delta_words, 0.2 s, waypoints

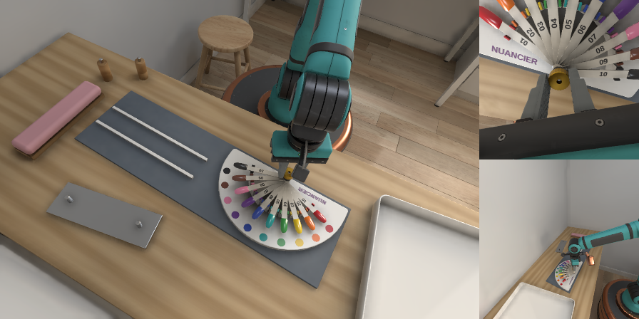R 155 575 347, 0 100 0, -100 0 -1, 26. Camera 653, 6 84 54, 100 -7 0

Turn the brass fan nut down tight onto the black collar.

R right 0 tipaway 0 open 13
